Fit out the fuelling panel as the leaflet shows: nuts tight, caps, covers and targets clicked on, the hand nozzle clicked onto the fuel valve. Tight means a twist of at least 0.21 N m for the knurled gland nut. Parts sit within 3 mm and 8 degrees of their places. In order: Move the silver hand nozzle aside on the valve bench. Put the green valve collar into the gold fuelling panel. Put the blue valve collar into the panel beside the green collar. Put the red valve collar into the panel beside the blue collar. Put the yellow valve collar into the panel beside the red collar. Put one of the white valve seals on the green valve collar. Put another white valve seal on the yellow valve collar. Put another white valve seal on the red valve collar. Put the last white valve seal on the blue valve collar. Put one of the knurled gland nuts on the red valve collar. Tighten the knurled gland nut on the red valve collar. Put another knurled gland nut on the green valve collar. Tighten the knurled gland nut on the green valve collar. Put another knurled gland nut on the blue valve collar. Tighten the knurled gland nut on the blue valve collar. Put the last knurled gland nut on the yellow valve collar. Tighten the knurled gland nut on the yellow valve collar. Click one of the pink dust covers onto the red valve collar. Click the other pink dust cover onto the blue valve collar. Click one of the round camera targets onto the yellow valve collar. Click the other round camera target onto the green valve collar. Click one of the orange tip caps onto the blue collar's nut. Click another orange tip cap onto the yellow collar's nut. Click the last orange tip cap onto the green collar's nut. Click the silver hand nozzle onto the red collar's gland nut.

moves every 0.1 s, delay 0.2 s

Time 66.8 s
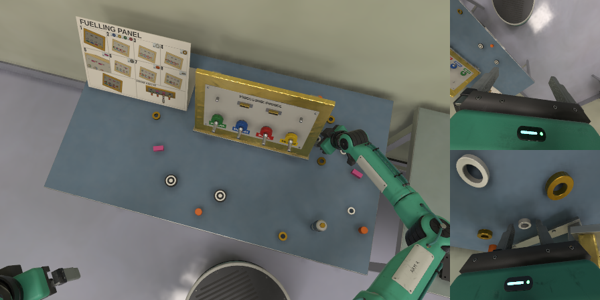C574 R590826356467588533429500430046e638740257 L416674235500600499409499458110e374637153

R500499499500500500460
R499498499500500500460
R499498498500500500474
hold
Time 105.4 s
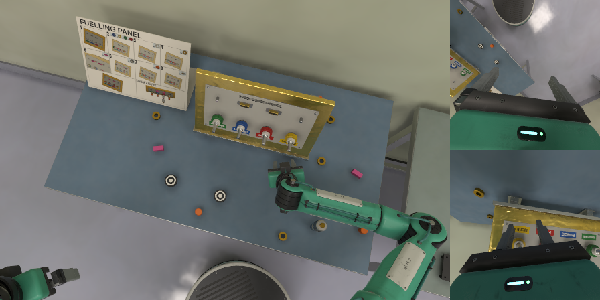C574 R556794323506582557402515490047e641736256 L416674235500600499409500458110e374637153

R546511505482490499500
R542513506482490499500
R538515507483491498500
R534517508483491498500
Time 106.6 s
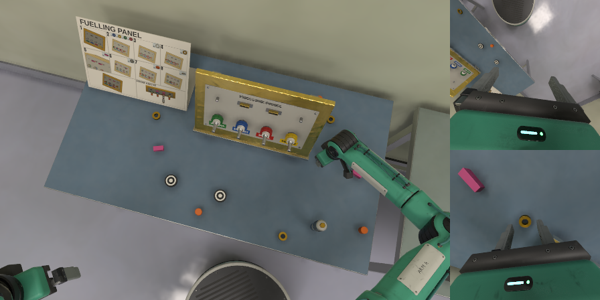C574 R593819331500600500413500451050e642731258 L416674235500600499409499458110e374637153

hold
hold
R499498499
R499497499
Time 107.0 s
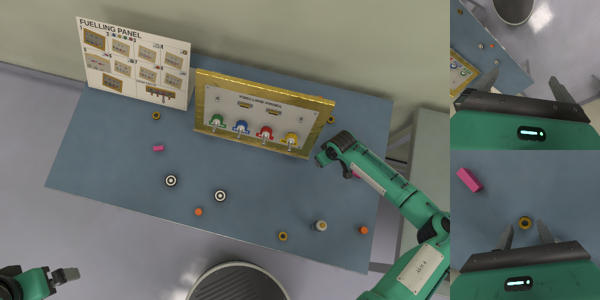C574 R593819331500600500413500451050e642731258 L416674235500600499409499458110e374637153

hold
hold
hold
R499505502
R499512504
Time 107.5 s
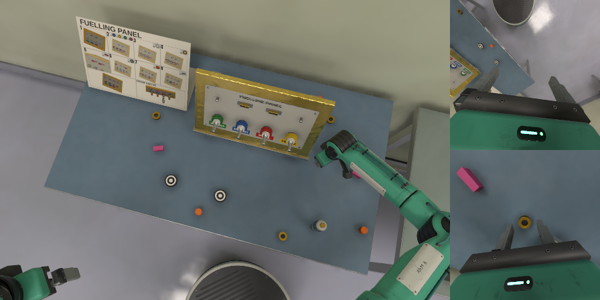C574 R593819331500600500413500451050e642731258 L416674235500600499409499458110e374637153

R498515503
R499514501
R500511499
R500508498
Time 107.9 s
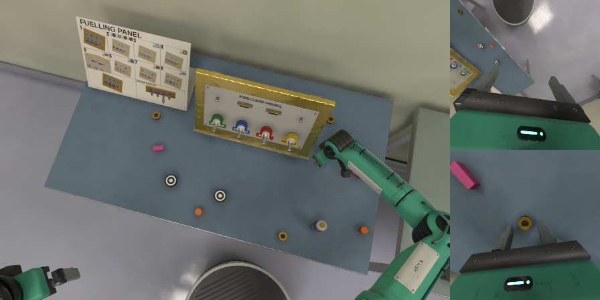C574 R592824332500600500413500451050e639735259 L416674235500600499409499458110e374637153

hold
hold
R500499499501501500460
R500499499501501500460
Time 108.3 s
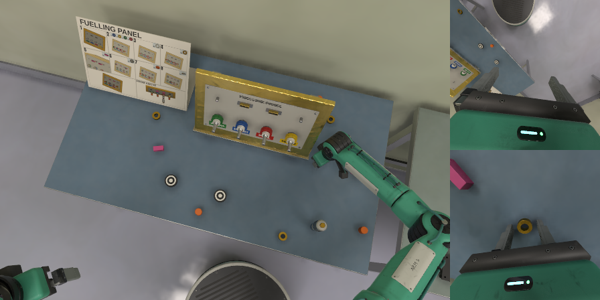C574 R592827332500600500413500451050e638736259 L416674235500600499409499458110e374637153

R500499499500500500460
hold
hold
hold
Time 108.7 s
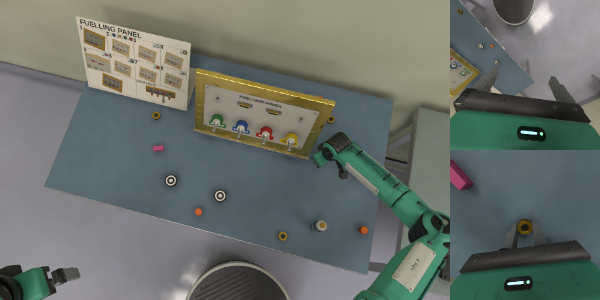C574 R592827332500600500413500451030e638736259 L416674235500600499409499458110e374637153

R500484499502501500500
R500470498504502500500
R499469491509504500500
R495478483514505501500
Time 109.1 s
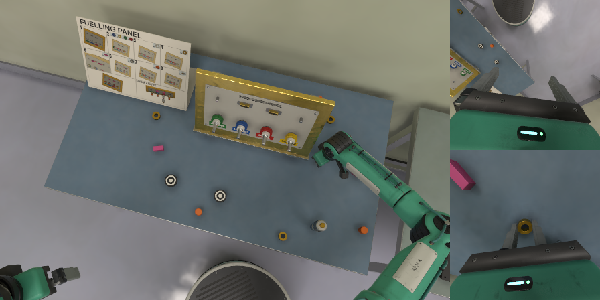C574 R593821332500600503412502452030e641732258 L416674235500600499409499458110e374637153

R491485480517506502500
R486489481518507503500
R481490484517507503500
R477489489517507503500
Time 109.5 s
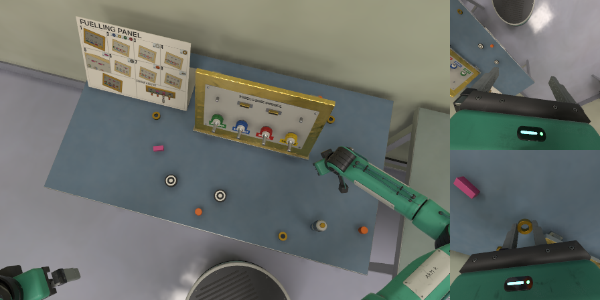C574 R589814325500597526408510462030e649721252 L416674235500600499409499458110e374637153

R473487494517508503500
R471485497516509504500
R467483500516509504500
R465481503517510503500
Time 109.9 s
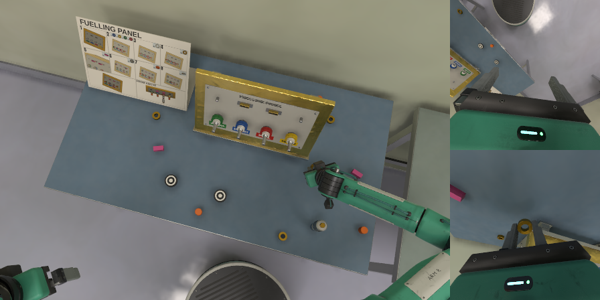C574 R578809322500587548404513476030e650722250 L416674235500600499409499458110e374637154

R463480505517510503500
R461478505516509504500
R461477503516509504500
R462476501517510503500e470543507
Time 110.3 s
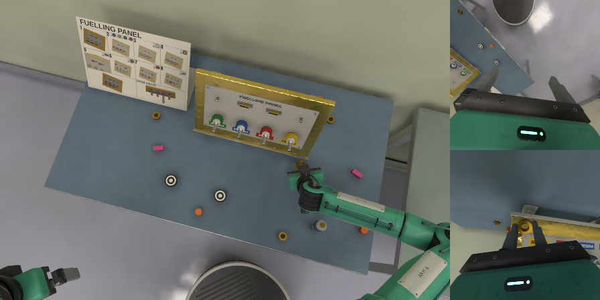C574 R562801324504574567401511493030e643737251 L416674235500600499409499458110e374637154

R461474499517510502500
R461473498516510502500
R461472496516509502500
R461471495517509502500
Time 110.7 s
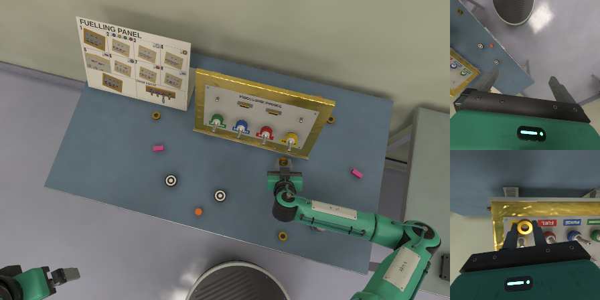C574 R546790325512556582401507510030e629755254 L416674235500600499409499458110e374637153

R464473498517509501500e453531511
R470477503516508501500e458522512
R485489513512505501500e475510508
R499500519507502501500e493501504
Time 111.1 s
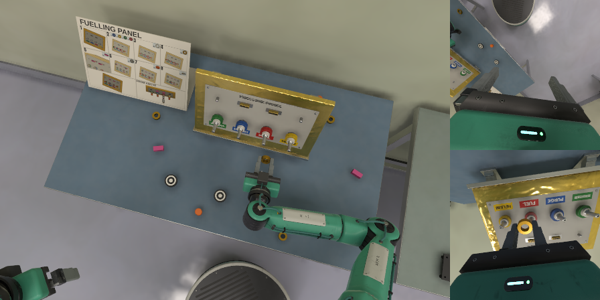C574 R531779324523536590403501524030e610769259 L415674235500600499409500458110e374637153

R505503514
hold
hold
hold
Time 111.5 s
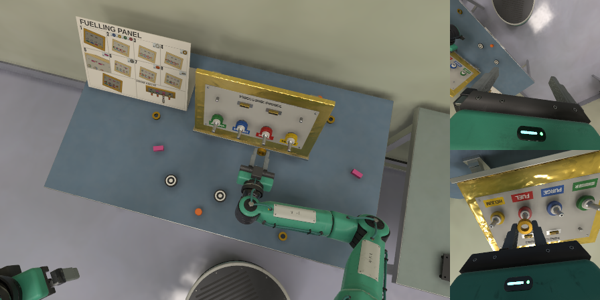C574 R531779330524531592404498526030e608769260 L416674235500600499409499458110e374637153

hold
hold
R501500499
R502500499
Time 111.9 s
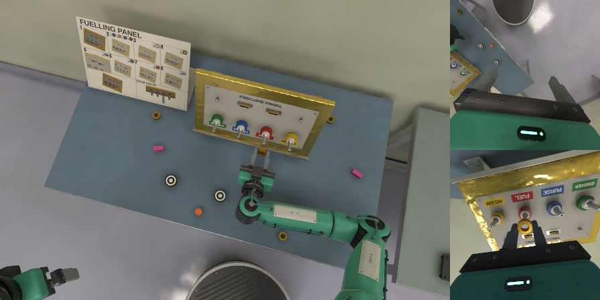C574 R531779330524531592403498526030e608769260 L415674235500600499409500458110e374637153

hold
hold
hold
R502500506
R503501513
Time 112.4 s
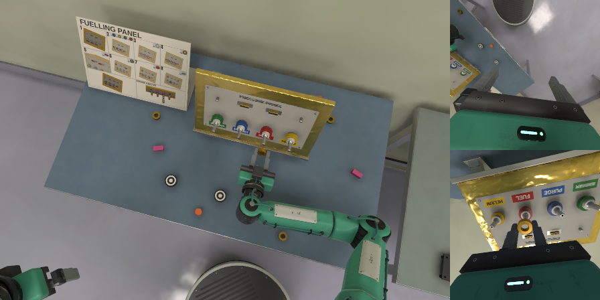C574 R531780330524531592403498526030e609769260 L416674235500600499409500458110e374637153

R504502516
R504504516
R506506518
R507506520
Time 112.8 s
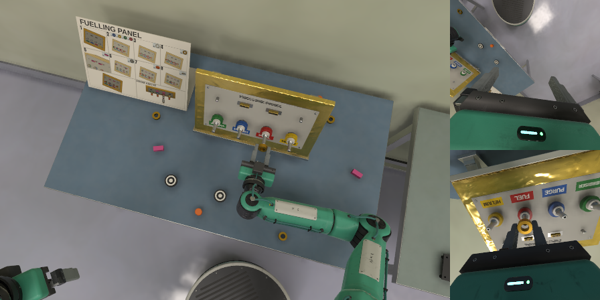C574 R532781336525531592404498526030e609768261 L415674235500600499409500458110e374637153

R505504516
R503503510
R502501504
R502500503
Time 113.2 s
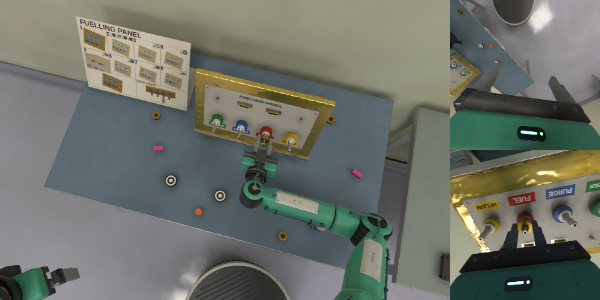C574 R534783343524531592403498526030e609767261 L416674235500600499409500458110e374637153

hold
hold
R501500502505506518500e497506495
R501500502510512535500
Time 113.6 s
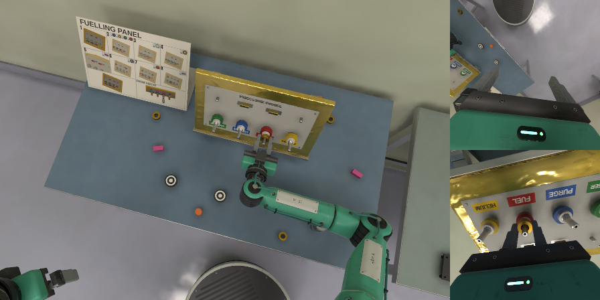C574 R534783343524531592403498526029e609767261 L415674235500600499409500458110e374637153

R501500501511514542500
R500500501511514543500e490520481
R500500501511514543500
R500500501511514543500
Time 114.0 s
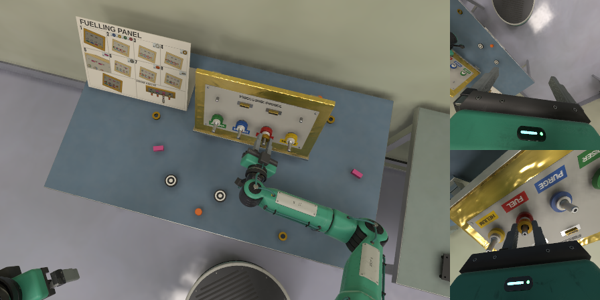C574 R535783343524530592421451537029e606774254 L415674235500600499409500458110e374637154

R500500501511515543500e483521479
R499500500510514540500
R499500500507509526500
hold
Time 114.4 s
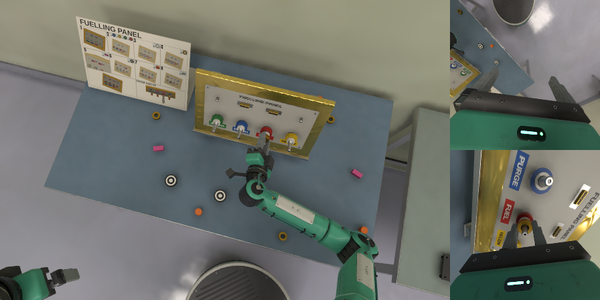C574 R535783343525531592474411537029e599783245 L416674235500600499409500458110e374637154

hold
hold
R499499500500499500514
hold
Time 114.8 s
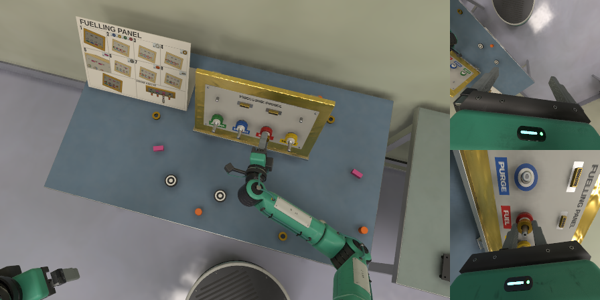C574 R535783343525530592489406534029e598784244 L416674235500600499409500458110e374637154

hold
hold
R501499498497497490500
R502499498492490471500e512485518
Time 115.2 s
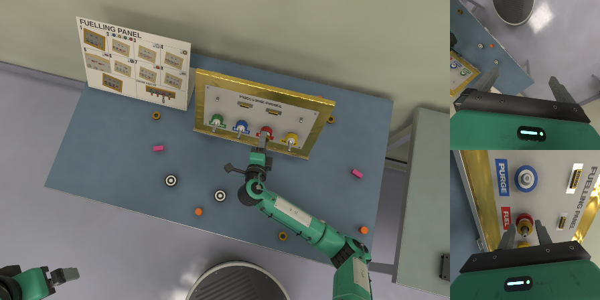C574 R534784344525530592489406534043e598784244 L415674235500600499409500458110e374637153

R501499498489485457500
R502499498487484452500e516475527
R501499499487484451500
R501498500487484452500
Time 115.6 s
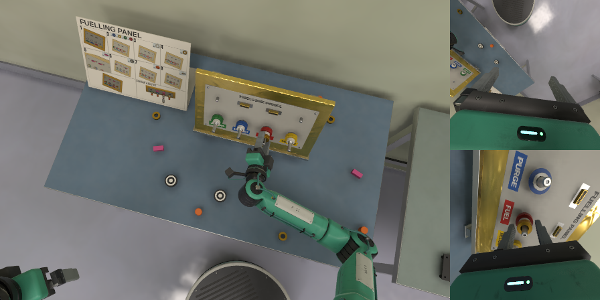C574 R534784343524530592444427539043e605776252 L415674235500600499409500458110e374637153

R501499499487484452500e509476524
R501499499487484452500
R501499499487484452500
R501499499487484452500e503477521
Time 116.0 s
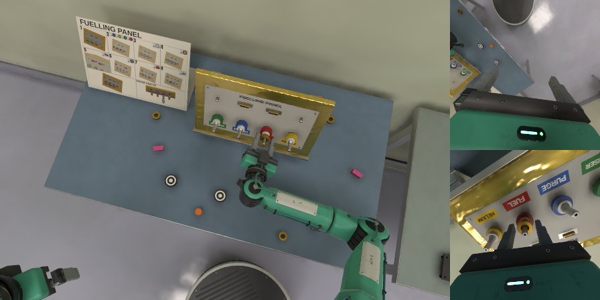C574 R534783343525530592404492528043e609766262 L415674235500600499409500458110e374637153

R500499500487484452500
R500498500487484452500
R501499499487484452500
R501499499487484452500e499478517
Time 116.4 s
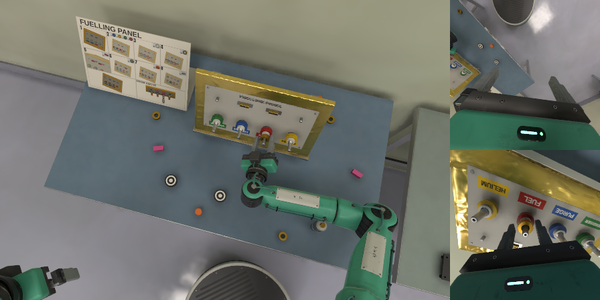C574 R534784343524530592421561501043e611757270 L416674235500600499409500458110e374637153

R501499499487485451500
R500498500487485451500
R500499499487484452500
R501498499487484452500
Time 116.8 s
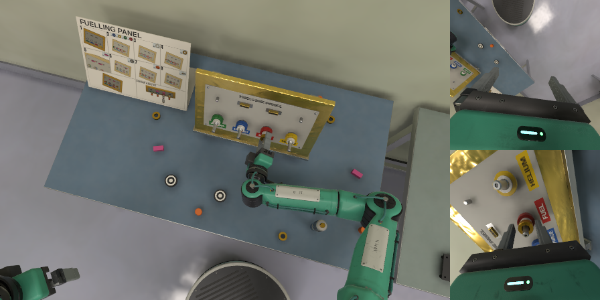C574 R534783343525530592484595473043e611748276 L416674235500600499409499458110e374637153

R501498499487484451500e496479514
R500498500487484451500
R500499500487484452500
R500499499486484452500
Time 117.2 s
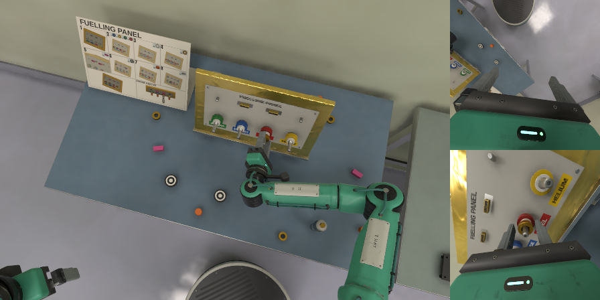C574 R534783343524530592556573461043e610739282 L416674235500600499409499458110e374637153

R501498499487484452500
R501498499487484452500e490479513
R500499499487485451500
R500498499487484451500
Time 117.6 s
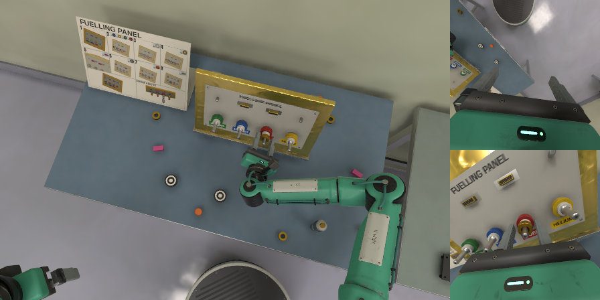C574 R534783343524531592596509472043e607731287 L416674235500600499409499458110e374637153

R500499499487484452500
R501499499487484452500
R501499499487484452500
R500498500487484452500e485477511
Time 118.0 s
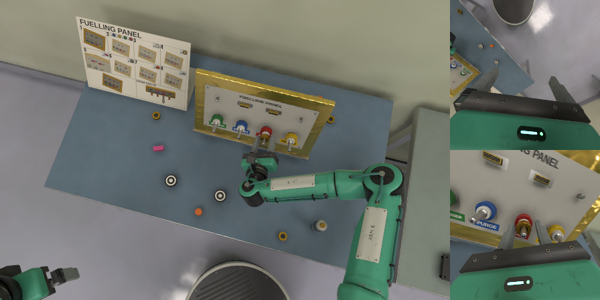C574 R534783343524530592579439499043e603723291 L415674235500600499409500458110e374637153

R500498500487485452500
R500498499487485452500
R500499499490488462500
R500498499495494481500
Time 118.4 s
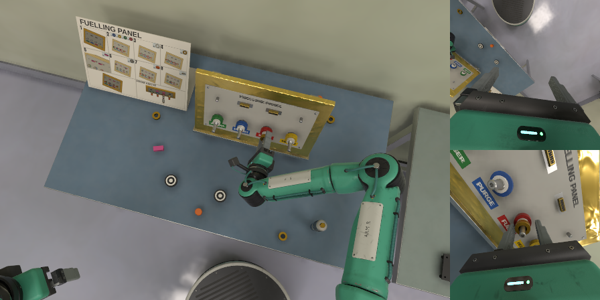C574 R534783344525530592516405527043e597714295 L416674235500600499409499458110e374637153

R501499499
hold
hold
R499501498
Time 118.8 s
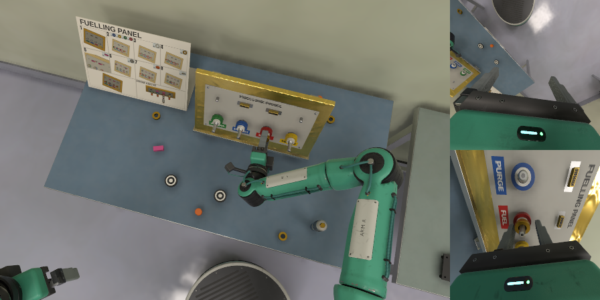C574 R534783343525530592489406534043e596711296 L415674235500600499409500458110e374637153

R498503497500500500460
R498502497500500500460
R499500498500500501469
hold
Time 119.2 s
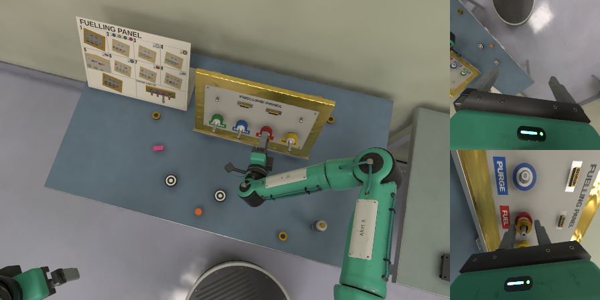C574 R534784343525530592489407534030e595712296 L416674235500600499409500458110e374637153

R500499498501501503500
R500499499506506520500
R500500499510512538500
R500500499513515547500
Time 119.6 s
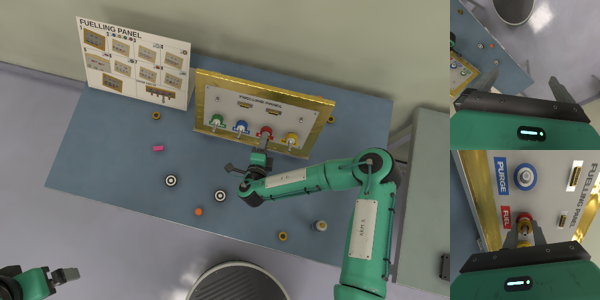C574 R534784343525531592495406533029e597714296 L416674235500600499409500458110e374637153

R500500499513516549500
R500499499513516549500e510520491
R500499499513516549500
R500499499514516549500
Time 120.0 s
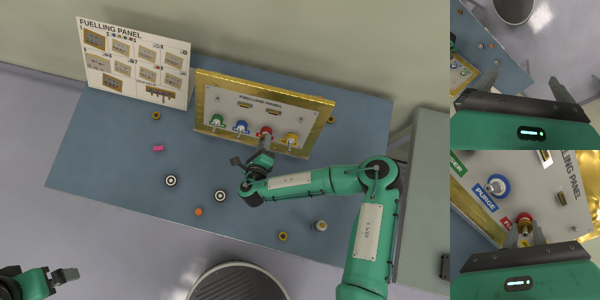C574 R534784343525531592562422509029e602723291 L416674235500600499409500458110e374637153

R500499498514516549500
R500499498513516548500
R500499498513516548500e505518491
R500499498513516548500
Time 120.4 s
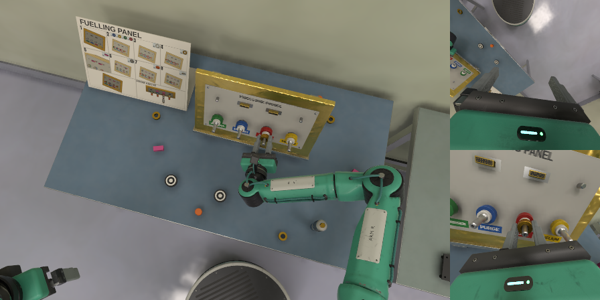C574 R534784343524531592597484480029e607732287 L416674235500600499409500458110e374637153

R500499498513516549500
R501499498513516549500
R501499498513517549500
R501499498513517548500e502517490
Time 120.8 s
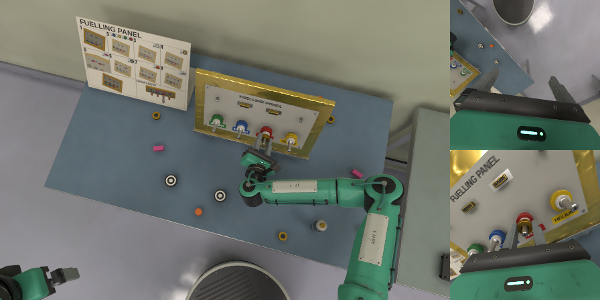C574 R534784343524531592575555462029e609740282 L415674235500600499409500458110e374637153

R501499498513516548500
R501499498513516548500
R501499497513517548500
R501499497513517548500
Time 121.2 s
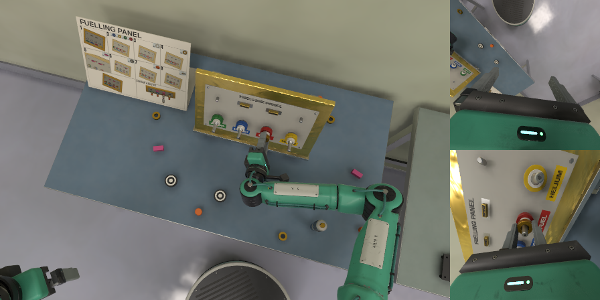C574 R534784344524531592509594466029e611748277 L415674235500600499409500458110e374637153

R501500497513517549500e499520486
R501500497513516549500
R501500497513516548500
R501500497513516548500e496521484
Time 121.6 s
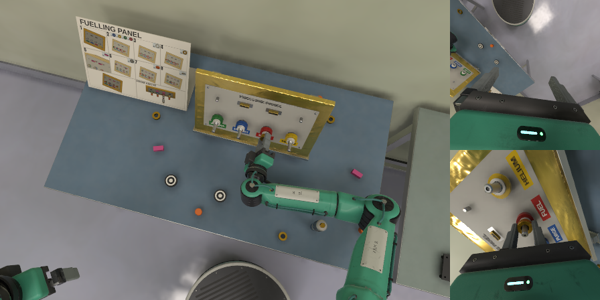C574 R534784344524531592437577491029e611756270 L415674235500600499409500458110e374637153

R500500497512516548500
R500500497512516549500
R500500497512516549500e492524480
R500500497512517548500
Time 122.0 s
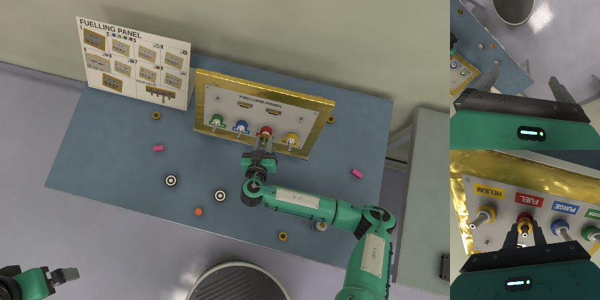C574 R534784344524530592403516520029e610766262 L415674235500600499409500458110e374637153

R500500497513516549500e488524479
R500500497513516549500
R499500497512516548500
R499500497512516548500e482523475
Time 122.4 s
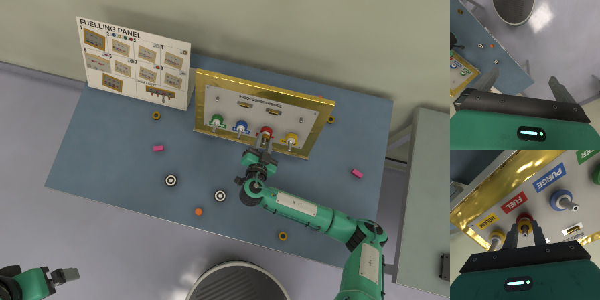C574 R535784344525530592426445538029e605776253 L415674235500600499409500458110e374637153

R499499497512515546500
R499499497507510529500
hold
hold
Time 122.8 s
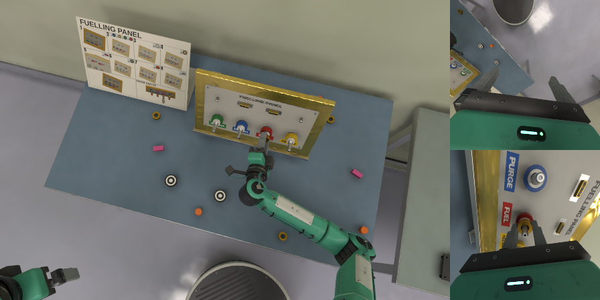C574 R535784344525530592486407534029e598784243 L416674235500600499409500458110e374637153

R499499497500500500500
hold
hold
R499499498500500500514
hold
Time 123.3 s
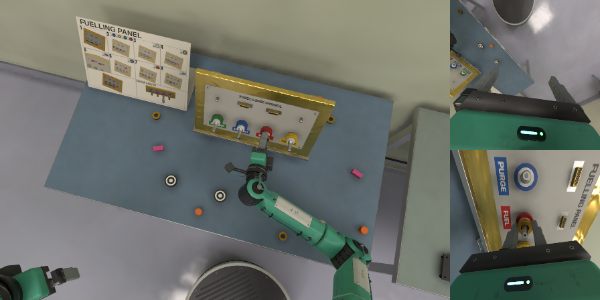C574 R535784344525531592490406534029e598784243 L415674235500600499409500458110e374637153

hold
hold
R500500499499498496500
R500500499495493480500e510489514
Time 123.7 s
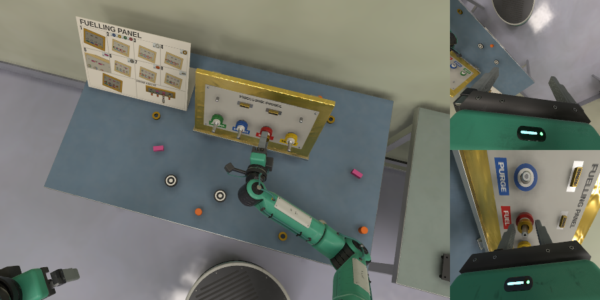C574 R535784343525531592490406534043e598785243 L415674235500600499409500458110e374637153

R501499499490487462500
R502499500487484453500
R501500500487484451500e514475527
R501499499487484451500
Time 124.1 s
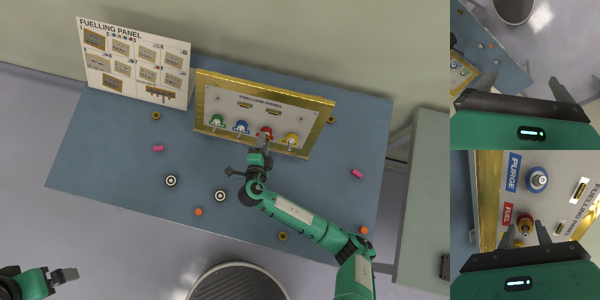C574 R535784343525530592452421539043e604778250 L415674235500600499409500458110e374637153

R501499499487484452500
R500499499487484452500e508477524
R500499499487484452500
R501499500487484452500
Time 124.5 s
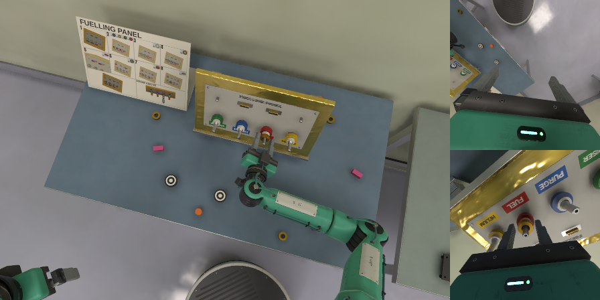C574 R534784343525530592406483531043e609768261 L415674235500600499409500458110e374637153

R501499499486484452500e503477519
R501499499487484452500
R500498499487484452500
R500499499487484452500
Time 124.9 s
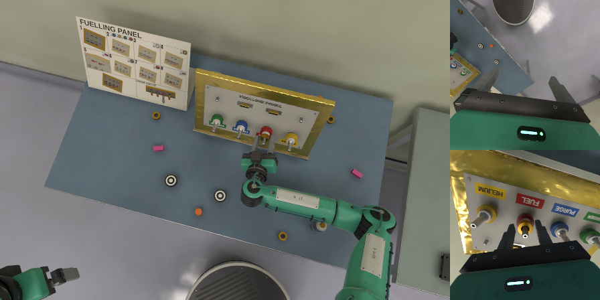C574 R534784343524530592416554504043e611758269 L416674235500600499409499458110e374637153

R500499499487484452500e498479518
R501499499487484451500
R500499500487484452500
R500499499487484452500
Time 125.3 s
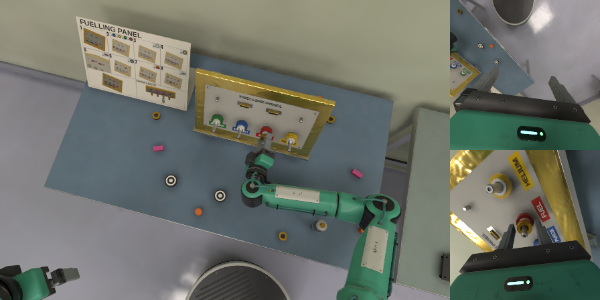C574 R534784343524530592475594476043e611749276 L415674235500600499409500458110e374637153

R501499499487484452500
R501499499487484451500e494480514
R500499499487484451500
R499498499487484452500
